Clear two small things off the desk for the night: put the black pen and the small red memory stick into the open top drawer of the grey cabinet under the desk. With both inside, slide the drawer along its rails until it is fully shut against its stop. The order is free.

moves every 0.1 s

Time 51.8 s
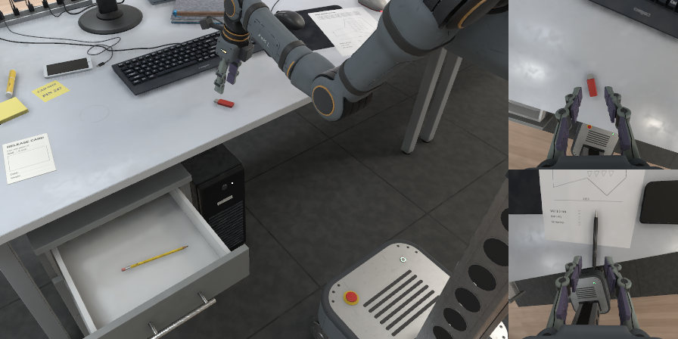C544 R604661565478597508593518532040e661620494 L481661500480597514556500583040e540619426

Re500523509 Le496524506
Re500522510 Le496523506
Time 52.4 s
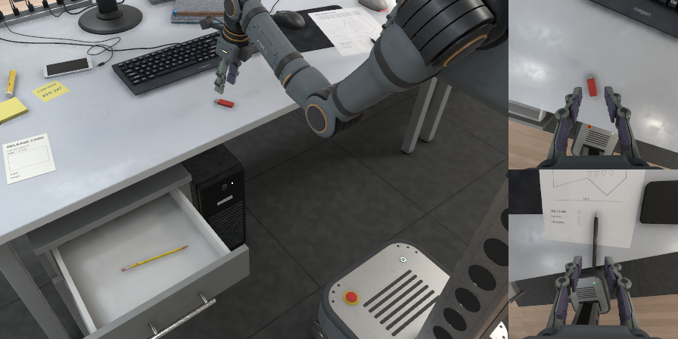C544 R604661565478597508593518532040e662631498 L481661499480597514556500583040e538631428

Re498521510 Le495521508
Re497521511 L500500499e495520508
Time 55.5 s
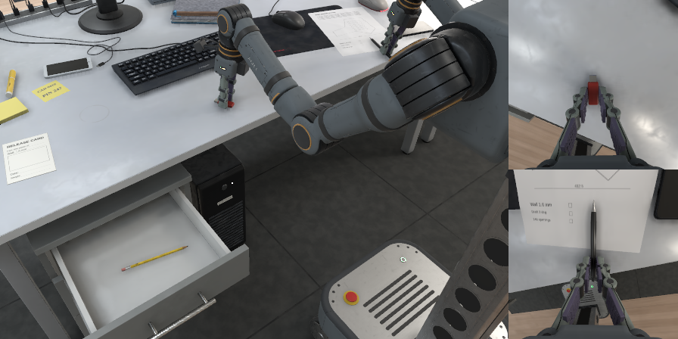C544 R602674564483598510594513531009e657652500 L481674499486599506542500591018e533647434

L500500499
R500500499
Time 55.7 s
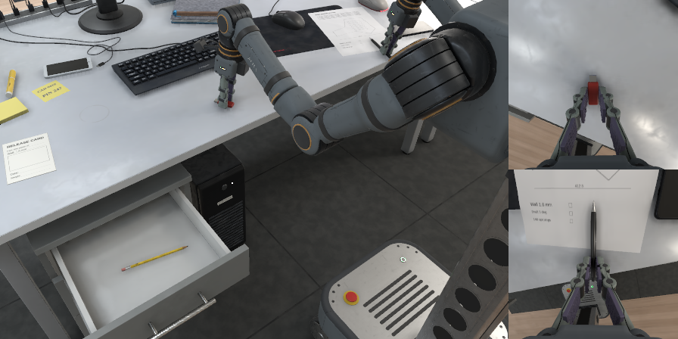C544 R602674564483598510594514531008e657652500 L481674499486599506542500591018e533647434

hold
hold
R501492497498499502500 L497489496503498501500
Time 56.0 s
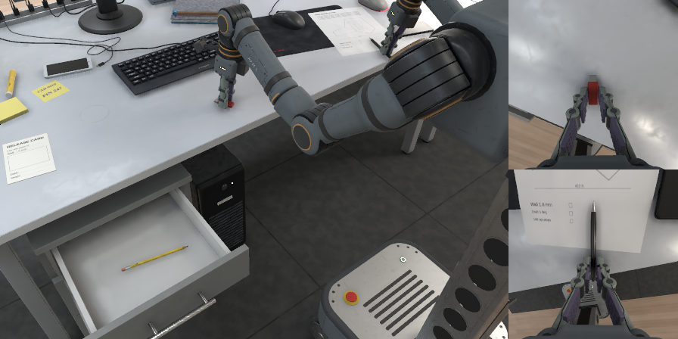C544 R602674564482598510594514531008e658652500 L481674499486599506542500591018e533647434

R501483496495497505500 L493478491507496502500
R495469494493494509500 L485464480512493503500
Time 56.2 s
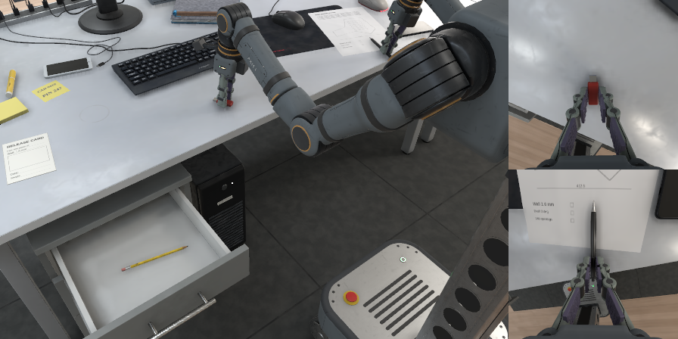C544 R602672564480598508593516532008e659651501 L480671498485599508540498592018e532647433

R486458493491491513500 L479458467514491504500
R472457491490489516500 L474463453512490504500
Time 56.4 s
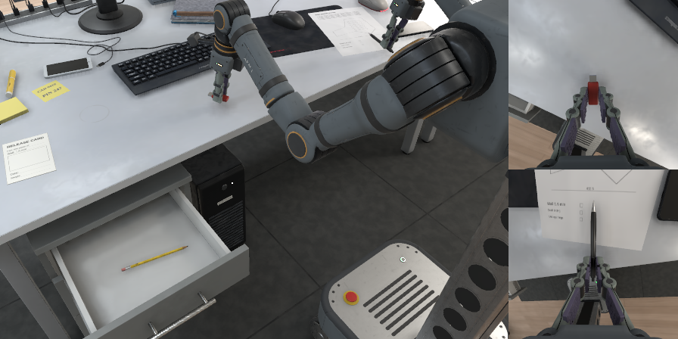C544 R601666563474597502591524535008e660648505 L477665494482597515536492593018e529649427

R459463489490488518500 L473472442509489504500
R448476484490488517500 L476485435503488503500
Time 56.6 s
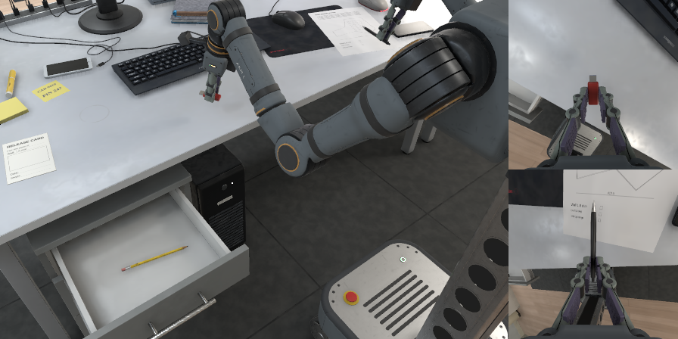C544 R595660562465594494585534539008e657646508 L472659485479596520530487594018e523650418

R441488480491487516500 L480495430498488502500
R438498476491487514500 L483503428494487500500
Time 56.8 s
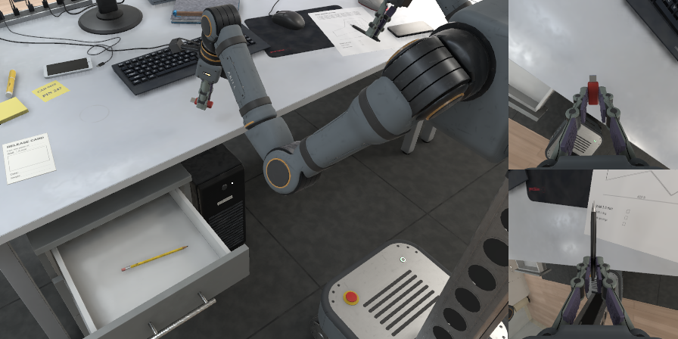C544 R585657559457589486579544543008e651646508 L469658474476595519524487596018e517649405

R437504473490487513500 L485510428491487499500
R438505472490487511500 L484519430489487497500
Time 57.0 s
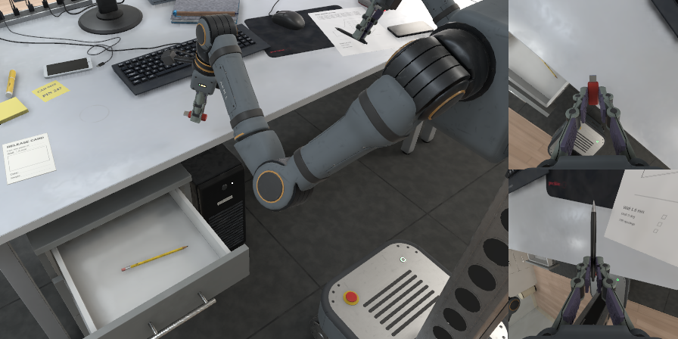C544 R575658555452585478572552546008e642646507 L466659463474596513516491598018e512646392

R438504470490487510500 L482527433488487496500
R439502470491486509500 L479535438489486496500
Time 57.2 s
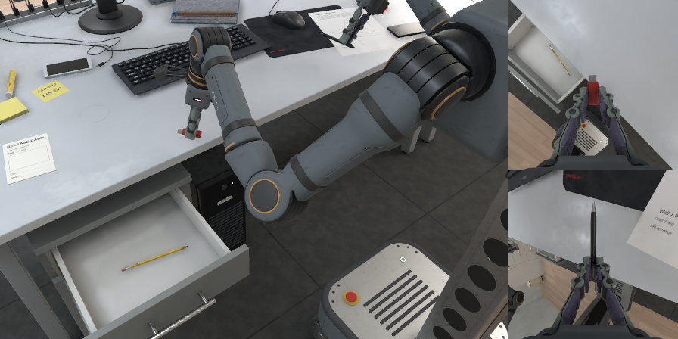C544 R564659550449580469565559548008e634646506 L463664452476597505509497600018e509641381

R439500468491486508500 L476540444491486496500
R440499467491486507500 L473544450493487496500
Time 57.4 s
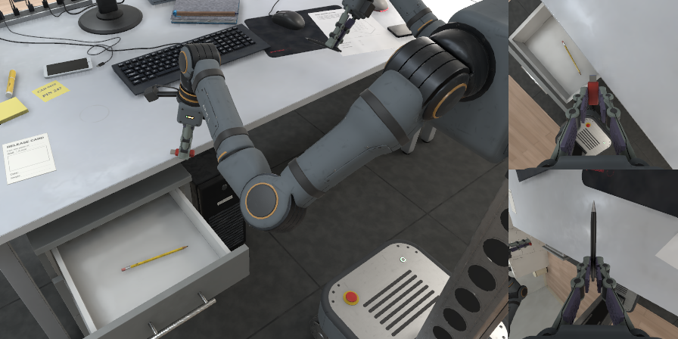C544 R554659545449576460558565549008e626644504 L459670442478597498501503600018e507637374

R441498465491486507500 L471547454495488496500
R442497464491486507500 L470549456497489497500
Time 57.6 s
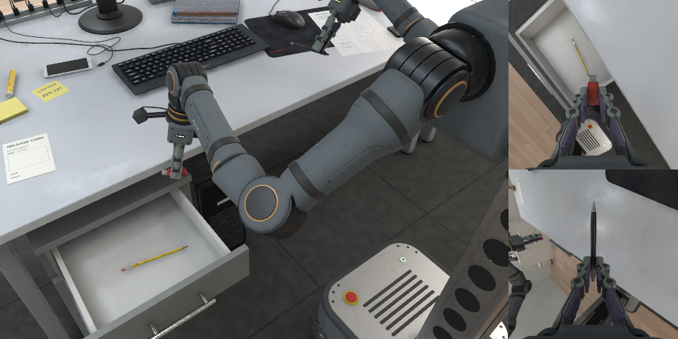C544 R546659541449573454553569550008e618640503 L455676436480598494496505600018e507635370

R444497462492486507500 L470550458498489498500
R446496460492487506500 L470551459499489499500
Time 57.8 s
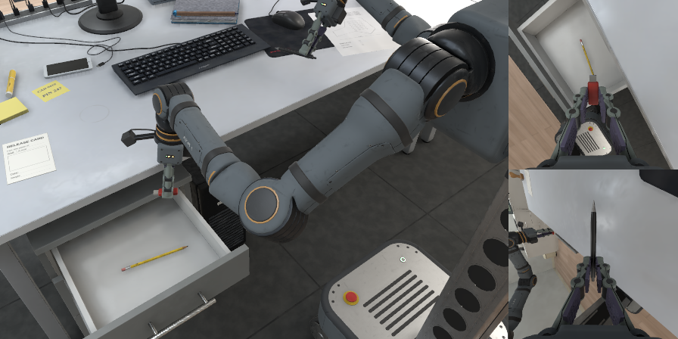C544 R534658533451567444544574550008e611636503 L449687428484598490488508599018e508634368

R448496458493487506500 L471552460500489499500
R450495456493488506500 L471553461501490499500
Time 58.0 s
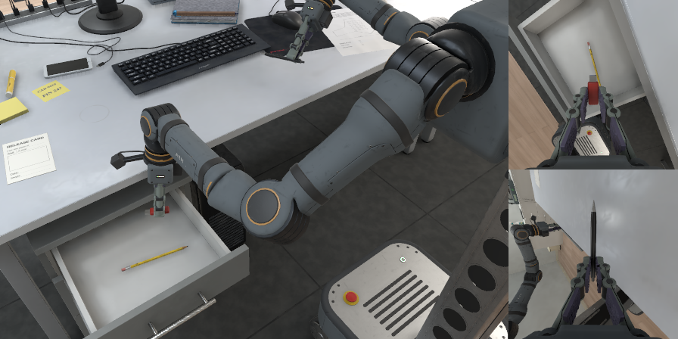C544 R525658527454563437538578550008e605631502 L444696421486598489482508598018e508635368

R453495456494489507500 L472553461502490500500
R462495461495491506500 L474554462503490500500
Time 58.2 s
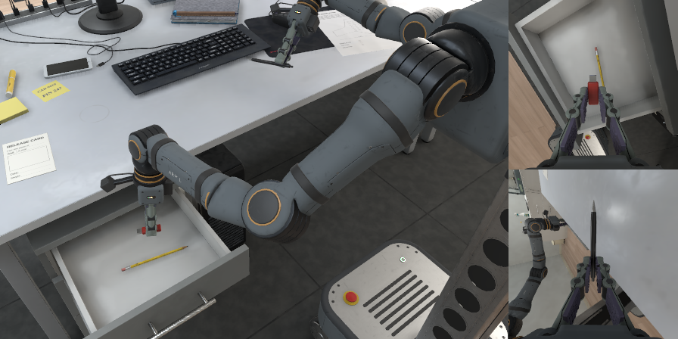C544 R518657521456559433533581549008e600624501 L440702416487599489477508597018e509637370

R473495469497494504500 L476555463503489501500
R486496481 L480556467503489502500
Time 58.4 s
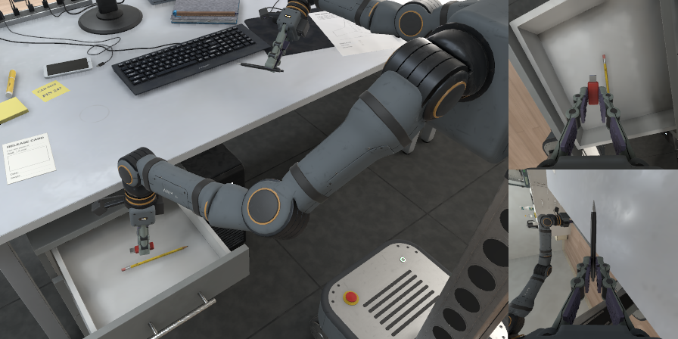C544 R511656513458555428527583548008e596618501 L434714408489599490470506595018e509638373

R495498490500498501500 L484554471503490503500
R500499497500499501500 L490546479503491503500
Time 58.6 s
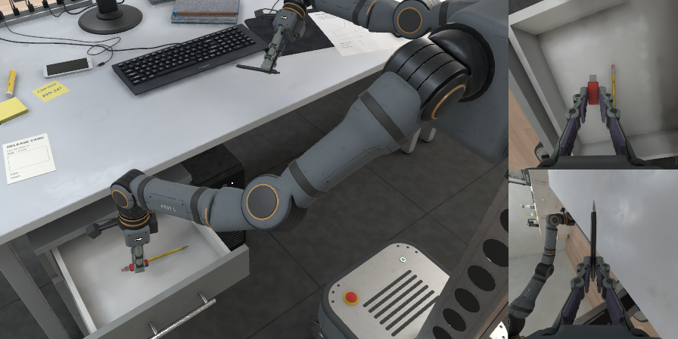C544 R509656511458555428526584549008e595617501 L430724403489599492464504593018e508640378

L495537486502493503500
L499526493502495503500
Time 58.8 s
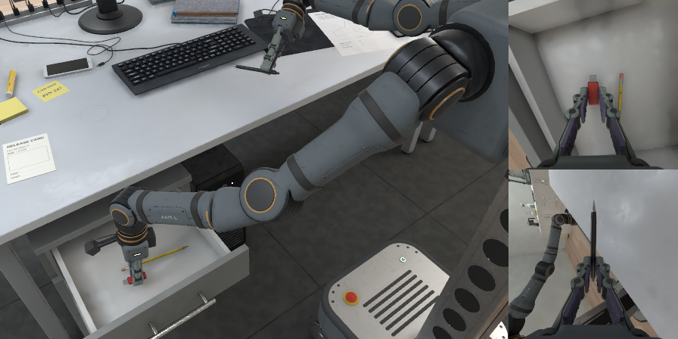C544 R508656511459555427525584549008e595615501 L429731400488599493459502591018e507640383

R503498499 L501518497501497502519
L502510499
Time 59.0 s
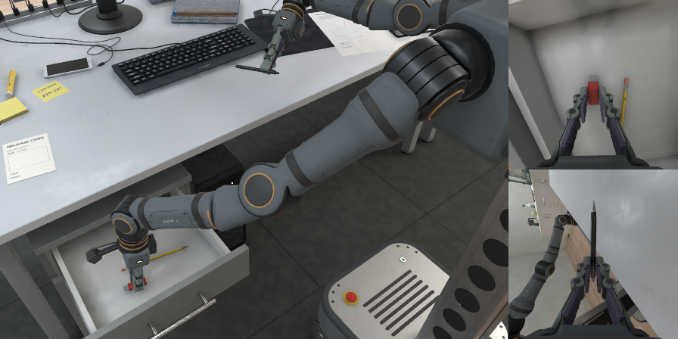C544 R508656511459555427525584549008e595615501 L429735399487599493457501590018e507640386

hold
hold
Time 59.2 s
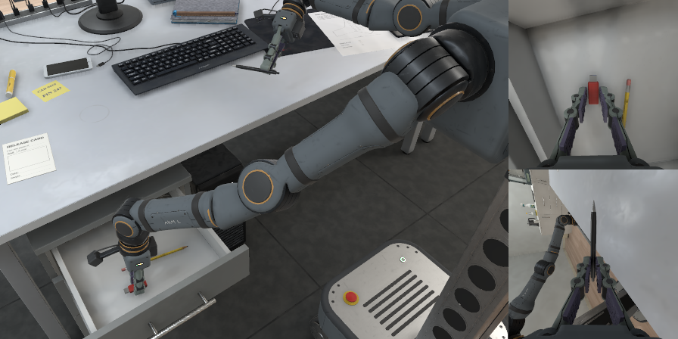C544 R509656511459555427525584549008e595616501 L429736398487599493457501590023e507640388

hold
hold
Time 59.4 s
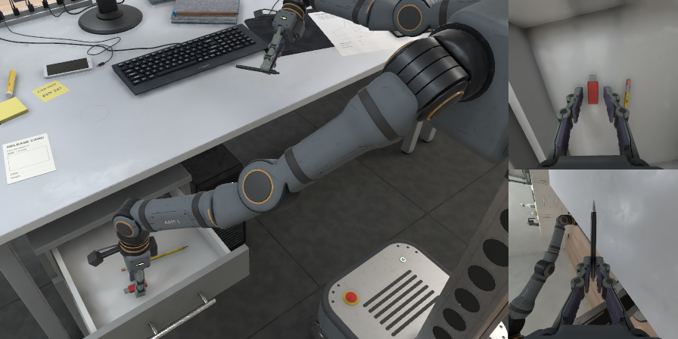C544 R509656511459555427525584549008e595616501 L429736399487599493457500590037e507640388

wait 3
L502497500
R504498498 L503497500
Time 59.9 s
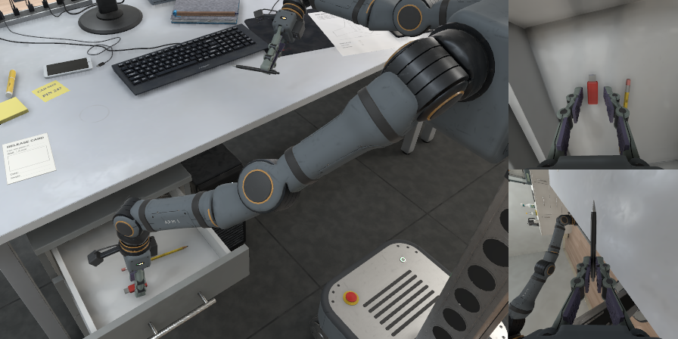C544 R509656511459555427525584549008e595616501 L429736399487599493457500590037e507640388

R504497498 L503496500
hold
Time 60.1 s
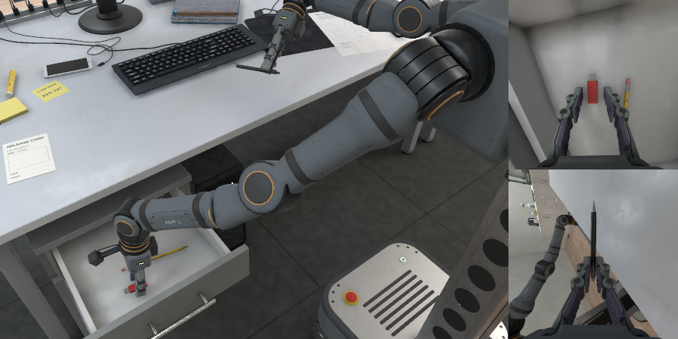C544 R509656511459555427525584549008e595617501 L429736399487599493457500590037e507641387

hold
L502498500
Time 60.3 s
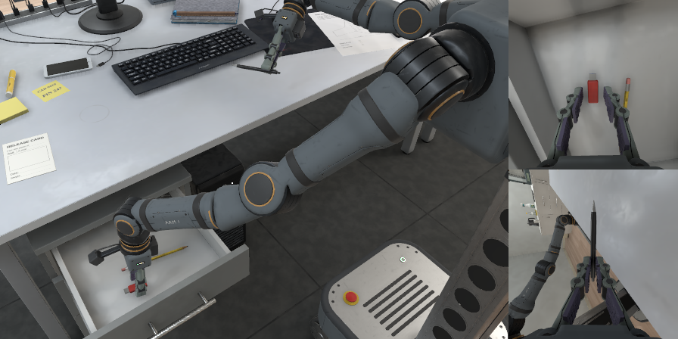C544 R509656511459555427525584549008e595617501 L429736399487599493457500590037e507641387

hold
hold
L503489504501502499503
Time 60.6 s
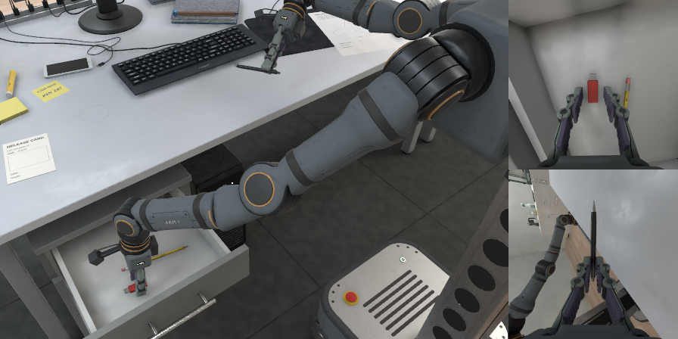C544 R509656511459555427525584549008e595617501 L429736399487599493457500590037e507641387

L506478509501504497500
L513463517502508495500
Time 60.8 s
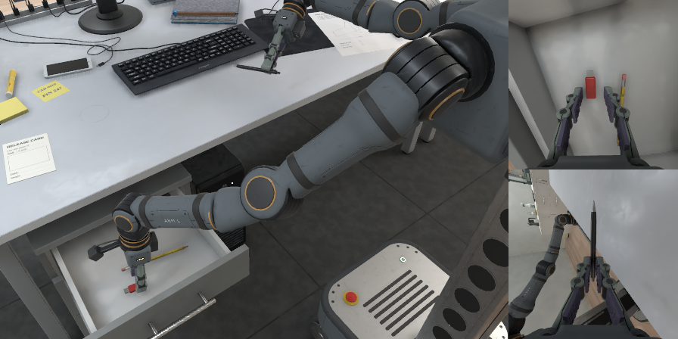C544 R509656511459555427525584549008e595617501 L430732401488599494459501591040e508641384

L521452525502511493500
L529447533503513492500
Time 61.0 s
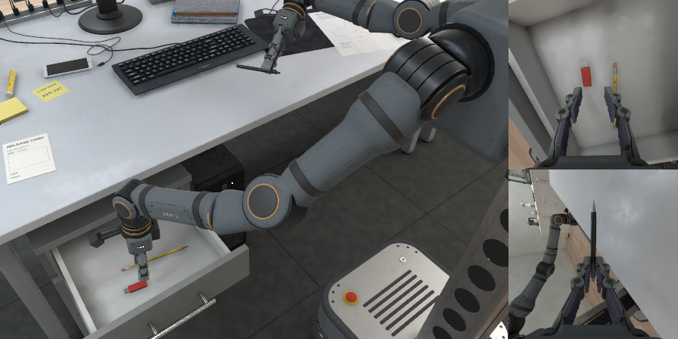C544 R509656511459555427525584549008e595617501 L433724405491600496465501594040e509640378

L535446537503514491500
L539447538503514491500
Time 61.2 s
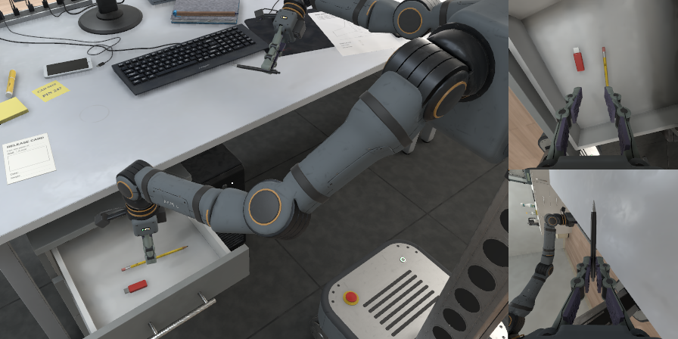C544 R509656511459555427525584549008e595617501 L437717410494600498470500596040e509639373

L541448538503514491500
L542450538503513492500
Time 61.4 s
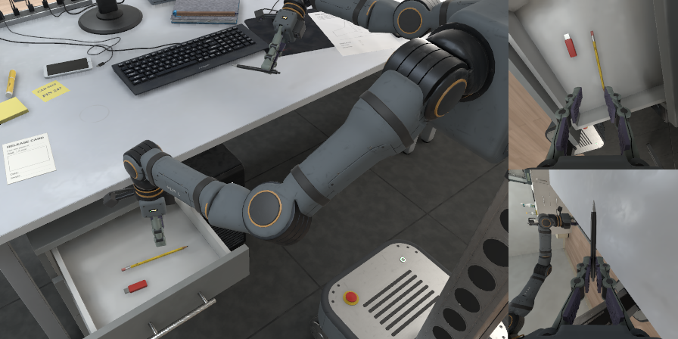C544 R509656511459555427525584549008e595617501 L445707418500600500480500598040e509637369

L542451538504512492500
L542451539505512493500
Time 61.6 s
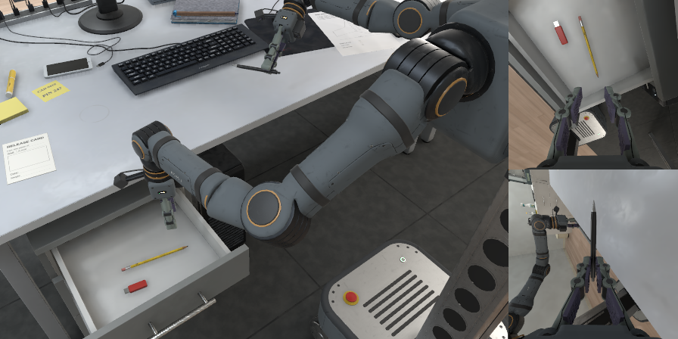C544 R509656511459555427525584549008e595617501 L450701423502600501485499599040e509634367

L541451540505512494500
L541451541506512494500
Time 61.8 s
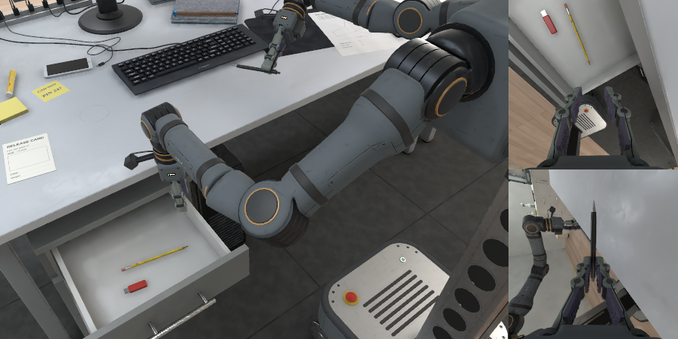C544 R509656511459555427525584549008e595617501 L457693429506600504492497600040e508633366

L540451542507511495500
L538451544508511496500
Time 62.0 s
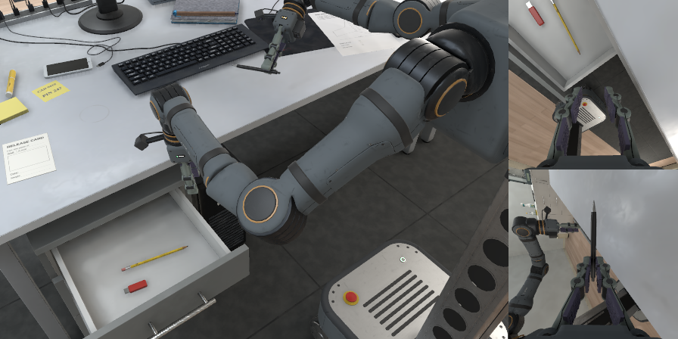C544 R509656511459555427525584549008e595617501 L465684438509599508500492600040e507632367

L537452546509511496500
L535454549510511497500
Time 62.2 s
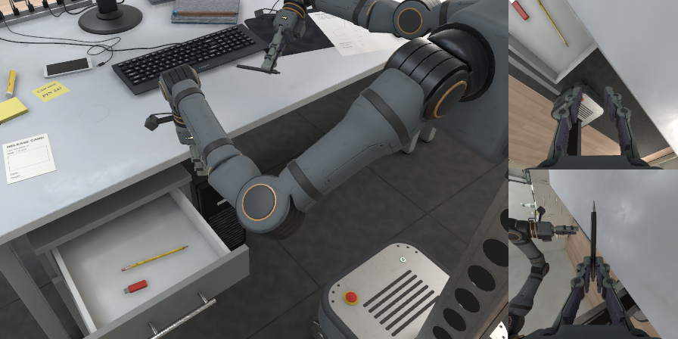C544 R509656511459555427525584549008e595617501 L471676446511599512506487599040e506633369

L533457553512510497500
L530460557513509498500
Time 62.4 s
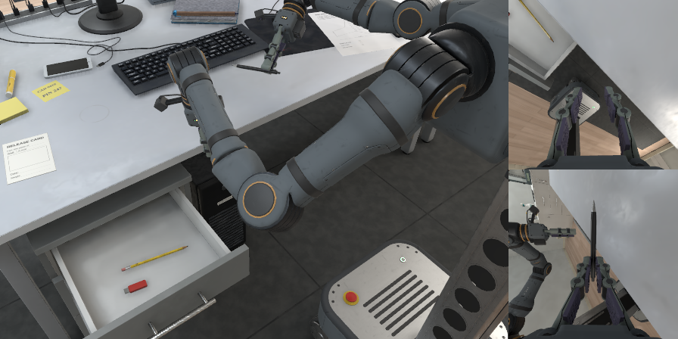C544 R509656511459555427525584549008e595617500 L476669454514598518511481597040e507637375

L528463560514509498500
L525466563515508498500
